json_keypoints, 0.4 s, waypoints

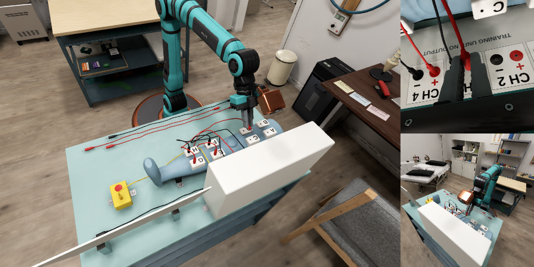R 683 -149 1058, 48 -16 -86, 31 95 0, 10. Base. Camera 900 -668 1651, -40 47 -79, 69 72 7
{"arm": {"points": [624.8, -129.7, 1161.6, 678.1, -162.9, 1058.1, 687.2, -134.2, 1058.1]}, "base": [0.0, 0.0, 0.000]}

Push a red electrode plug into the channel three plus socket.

{"arm": {"points": [670.3, -144.2, 1121.6, 725.4, -172.1, 1018.2, 731.5, -153.0, 1018.3]}, "base": [0.1, 0.2, 0.000]}
